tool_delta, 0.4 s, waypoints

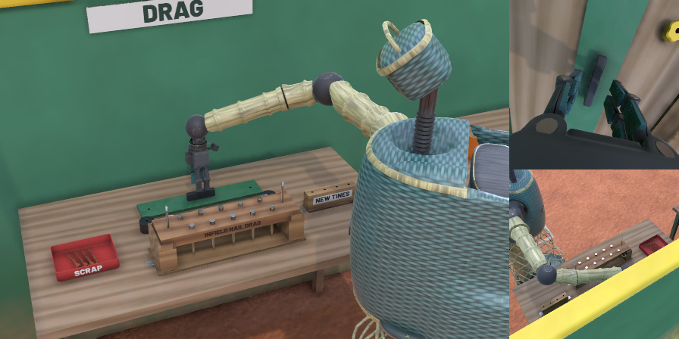R -207 1276 2070, 0 100 -1, 37 -1 -93, 50. Camera 2116, 0 51 86, 100 0 0

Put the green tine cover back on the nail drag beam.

R501499551
